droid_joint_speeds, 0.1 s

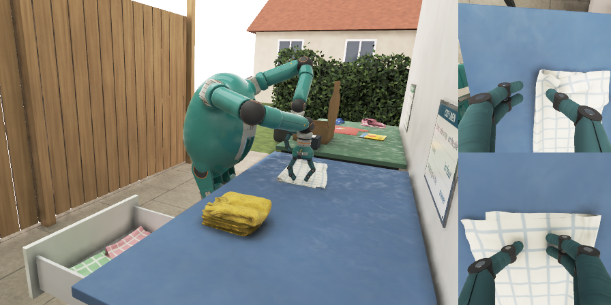R joints 77 55 -76 103 80 -78 -120, 447 -174 839, 0 0 -100, -100 -7 0, 36, tips 0 -27 146, 12 26 146, -12 26 147. L joints 123 51 -126 127 -88 45 89, 343 140 886, 2 1 -100, 100 -2 2, 36, tips 0 27 145, 12 -26 146, -12 -26 147. Torso joints 477. Base. Camera 695 -1500 1290, -40 88 -26, 91 42 4

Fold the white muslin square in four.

[-0.02, -0.02, -0.01, -0.04, -0.02, 0.02, -0.01, 0.71, 0.000, 0.000, 0.000, 0.000, 0.000, 0.000, 0.000, -0.010, 0.005, 0.00, 0.00, 0.00, -0.01, 0.01, 0.00, -0.01, 0.71, 0.000, 0.000, 0.000, 0.000, 0.000, 0.000, 0.000, 0.000, 0.000, -0.001, 0.000, 0.000, 0.00]
